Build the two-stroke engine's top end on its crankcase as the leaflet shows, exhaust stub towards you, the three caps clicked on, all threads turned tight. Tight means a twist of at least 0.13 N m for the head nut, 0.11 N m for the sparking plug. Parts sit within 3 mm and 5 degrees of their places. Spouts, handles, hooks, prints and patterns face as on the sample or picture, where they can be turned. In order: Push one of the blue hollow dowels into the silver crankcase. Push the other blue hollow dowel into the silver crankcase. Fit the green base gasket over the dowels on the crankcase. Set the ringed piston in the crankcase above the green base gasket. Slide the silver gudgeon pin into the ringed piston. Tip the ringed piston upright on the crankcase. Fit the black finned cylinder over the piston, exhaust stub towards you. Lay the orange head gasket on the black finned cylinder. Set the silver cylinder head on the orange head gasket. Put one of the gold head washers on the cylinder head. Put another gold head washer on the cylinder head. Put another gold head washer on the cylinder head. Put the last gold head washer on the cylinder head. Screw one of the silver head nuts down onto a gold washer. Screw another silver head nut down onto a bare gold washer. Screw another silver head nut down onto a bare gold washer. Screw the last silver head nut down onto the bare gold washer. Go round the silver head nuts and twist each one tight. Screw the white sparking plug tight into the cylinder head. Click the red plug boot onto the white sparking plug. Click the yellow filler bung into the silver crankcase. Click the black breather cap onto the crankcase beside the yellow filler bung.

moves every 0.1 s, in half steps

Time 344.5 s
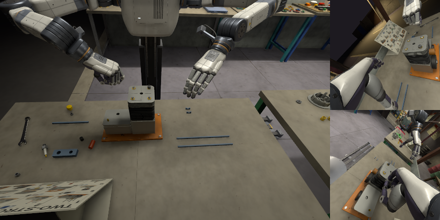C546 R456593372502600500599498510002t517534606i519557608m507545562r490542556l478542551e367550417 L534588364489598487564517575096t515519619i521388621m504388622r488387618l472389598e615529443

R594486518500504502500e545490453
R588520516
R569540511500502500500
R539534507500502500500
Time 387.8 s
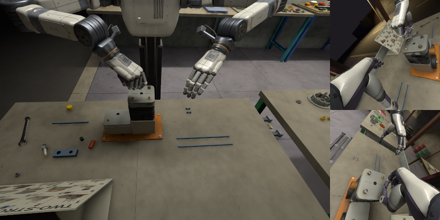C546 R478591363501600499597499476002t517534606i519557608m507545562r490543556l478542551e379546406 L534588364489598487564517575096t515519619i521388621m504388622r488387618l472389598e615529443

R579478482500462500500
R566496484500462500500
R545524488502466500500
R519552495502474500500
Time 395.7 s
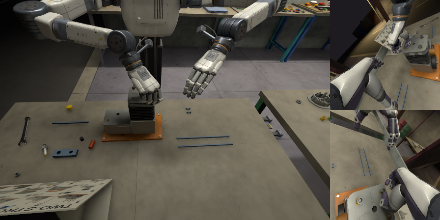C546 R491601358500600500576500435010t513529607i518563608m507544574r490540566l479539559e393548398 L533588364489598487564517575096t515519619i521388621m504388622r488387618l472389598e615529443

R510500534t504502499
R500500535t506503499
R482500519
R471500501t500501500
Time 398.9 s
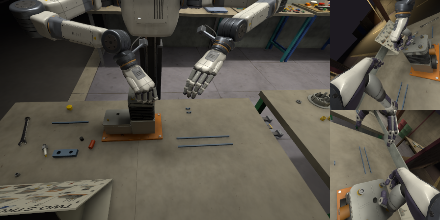C546 R487601359500600500576500435008t518530606i518564608m507544574r490540566l479539559e389548400 L534588364489598487564517575096t515519619i521388621m504388622r488387618l472389598e615529443

R505500487
hold
hold
hold
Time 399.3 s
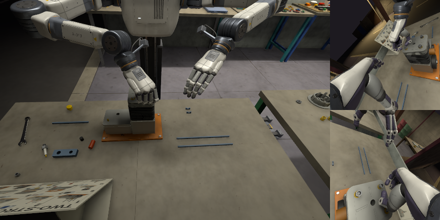C546 R488601358500600500576500435008t517530606i518563608m507544574r490540566l479539559e390548399 L534588364488598487564518575096t515519619i521388621m504388622r488387618l472389598e615529443

hold
R502502500
R514502499
R527502499
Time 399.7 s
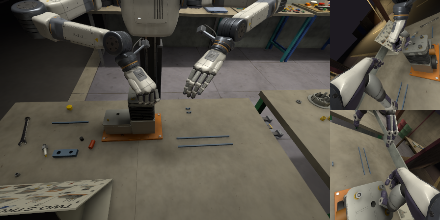C546 R489602358500600500576500435008t517530606i518563608m507544574r490540566l479539559e391548399 L534588364489598487564518575096t515519619i521388621m504388622r488387618l472389598e615529443

R529500507
R525500521
R515500531
R506500536t506502499
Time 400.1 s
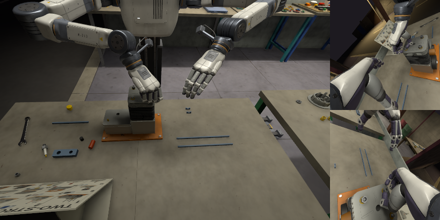C546 R492602361501600500576500435010t515529607i518563608m507544574r490540566l479539559e393549398 L533588364489598487564517575096t515519619i521388621m504388622r488387618l472389598e615529443

R493500527e484494507
R476500510
R469500492t499500500
R471500478
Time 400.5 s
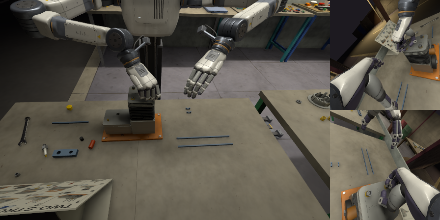C546 R489602363500600500576500435009t518531606i518566608m507544574r490540566l479539559e390548399 L534588364488598487564518575096t515519619i521388621m504388622r488387618l472389598e615529443

R483500468
R498500467
R518500479
R530500491
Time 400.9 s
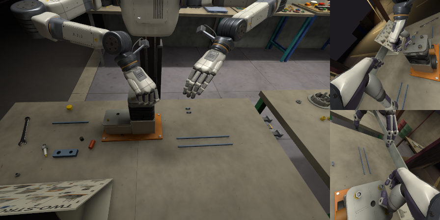C546 R489602357500600500576500435008t517530606i518563608m507544574r490540566l479539559e391548399 L533588364489598487564517575096t515519619i521388621m504388622r488387618l472389598e615529443

R531500508
R525500521
R517500532t503501500
R507500538t506501500
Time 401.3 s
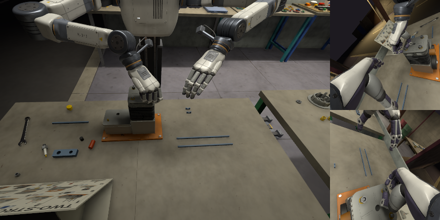C546 R491602360500600500576500435009t512530607i518563608m507544574r490540566l479539559e393548398 L533588364489598487564517575096t515519619i521388621m504388622r488387618l472389598e615529443

R495498529t507501499
R475500512e475494512
R469500492t499500500e478490510
R471500478
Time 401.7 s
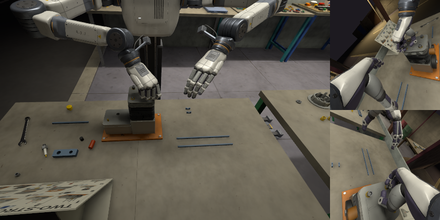C546 R489601364500600500577500436009t518530606i518566609m507544574r490540566l479539559e390548399 L534588364488598487564518575096t515519619i521388621m504388622r488387618l472389598e615529443

R480500464i500499500
R496502465i500496499
R517500477
R530500493i500499500
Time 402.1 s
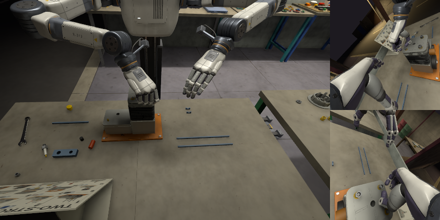C546 R489602357500600500576500435008t517530606i518563608m507544574r490540566l479539559e391547399 L533588364489598487564517575096t515519619i521388621m504388622r488387618l472389598e615529443

R531500508
R527500521i500501500
R515500531t503501499
R505500538t506501499
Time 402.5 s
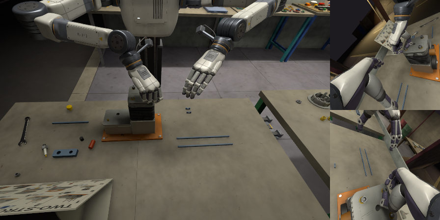C546 R492602361500600500576500435009t515529607i518564608m507544574r490540566l479539559e393548398 L533588364489598487564517575096t515519619i521388621m504388622r488387618l472389598e615529443

R493500529t507502499
R477500512t502501500
R469500492t499500500
R471500478e484490507
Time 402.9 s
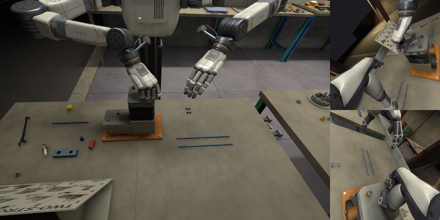C546 R489601364501600500576500436009t519531606i518565608m507544574r490540566l479539559e390548400 L534588364488598487564518575096t515519619i521388621m504388622r488387618l472389598e615529443

R482502464i500498499
R498502465i500495498
R519500477
R530498491i500499500
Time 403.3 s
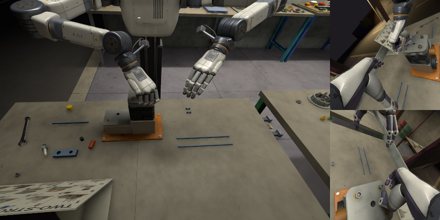C546 R488602357500600500576500435008t517530606i518563607m507544574r490540566l479539559e391547399 L533588364489598487564517575096t515519619i521388621m504388622r488387618l472389598e615529443

R531500508i500501500
R525500521
R516500534t504501499
R507500540t507501499
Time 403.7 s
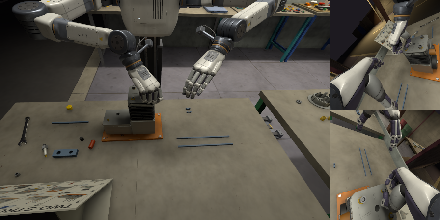C546 R492602361500600500576500435009t514529607i518564607m507544574r490540566l479539559e393548398 L533588364489599487564517575096t515519619i521388621m504388622r488387618l472389598e615529443

R494500533t509501499
R475500512t503501500
R469502492t499500500
R472500476
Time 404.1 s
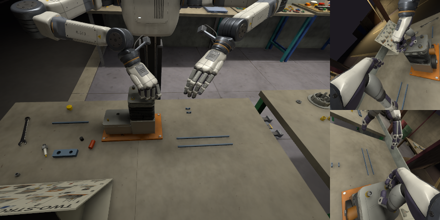C546 R489601364501600500576499435009t519531606i518566608m507544574r490540566l479539559e390548400 L534587364488598487564518575096t515519619i521388621m504388622r488387618l472389598e615529443

R482502466i500498500e498490500
R500502467i500496499
R518500479i500498500
R530498491
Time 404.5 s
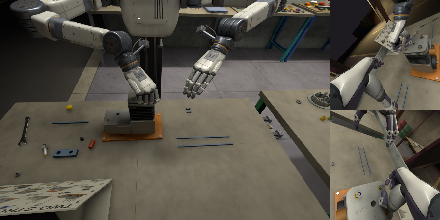C546 R489602357500600500576500435008t518530606i518563608m507544574r490540566l479539559e391547399 L534588364489598487564517575096t515519619i521388621m504388622r488387618l472389598e615529443

R531500508
R525500521
R516500534
R507500540t507501500
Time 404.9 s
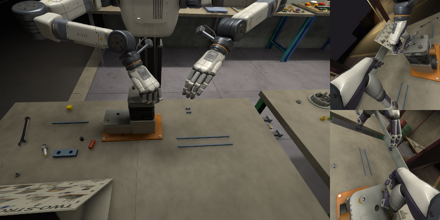C546 R492602361500600500576500435009t513529607i518563608m507544574r490540566l479539559e393547398 L533588364489599487564517575096t515519619i521388621m504388622r488387618l472389598e615529443

R494500533t509501500
R477500512t504501500
R469500492t499500500
R472500476
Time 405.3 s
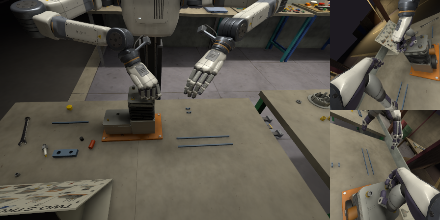C546 R489601364501600500577499436010t518530607i518566609m507544574r490540566l479539559e390548399 L534588364488598487564518575096t515519619i521388621m504388622r488387618l472389598e615529443

R482502464
R496502467
R516500479
R530498491e529494485
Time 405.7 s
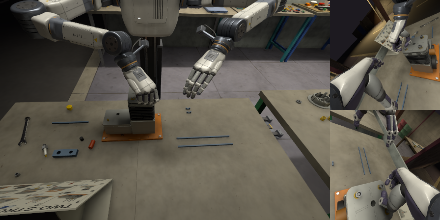C546 R489602357500600500576500435008t517530606i518563608m507544574r490540566l479539559e391548399 L533588364489598487564517575096t515519619i521388621m504388622r488387618l472389598e615529443

R531500508
R525500521
R516502534t504501499
R507500538t507501499
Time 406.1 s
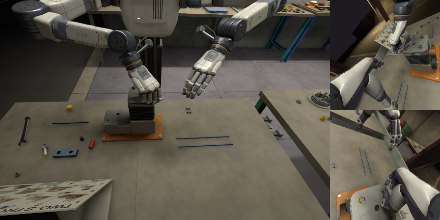C546 R491602361500600500576500435009t513530607i518563608m507544574r490540566l479539559e393547398 L533588364489599487564517575096t515519619i521388621m504388622r488387618l472389598e615529443

R496500534t509501499
R477500514
R469502492t500500501
R472500476t499500500
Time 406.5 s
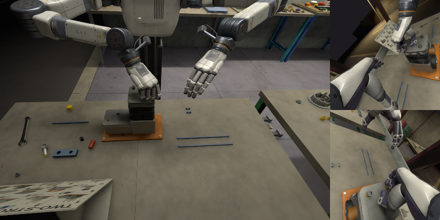C546 R490602364500600500576500436009t519530606i518564608m507544574r490540566l479539559e390548399 L534588365488598487564518575096t515519619i521388621m504388622r488387618l472389598e615529443

R480500464t498500500
R489502461
R502502478
hold
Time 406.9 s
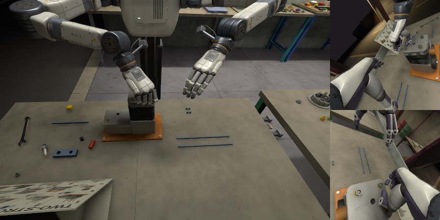C546 R487602358500600500576500435008t517531606i518564608m507544574r490540566l479539559e390548399 L533588364489598487564517575096t515519619i521388621m504388622r488387618l472389598e615529443

hold
hold
R500500500500484500500
R500500502500470500500e496492501
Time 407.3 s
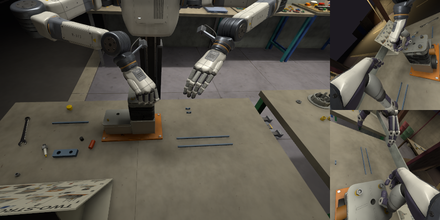C546 R488602358500600500579500438008t517531606i518563608m507544574r490540566l479539559e390548399 L534588364489598487564518575096t515519619i521388621m504388622r488387618l472389598e615529443

R502500500500464500500
R504500503500462500500
R506500503500462498500
R504500503500462498500
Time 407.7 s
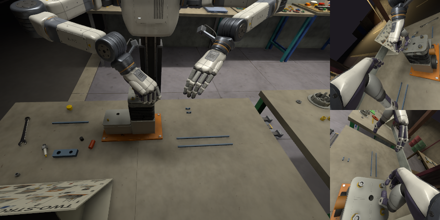C546 R488602358500600500592500462008t517531606i518563608m507544574r490540566l479539559e390547399 L534588364489598487564518575096t515519619i521388621m504388622r488387618l472389598e615529443

R502500502500462500500
R502500502500462500500
R504500503500462500500
R503502505500462500500e520506491
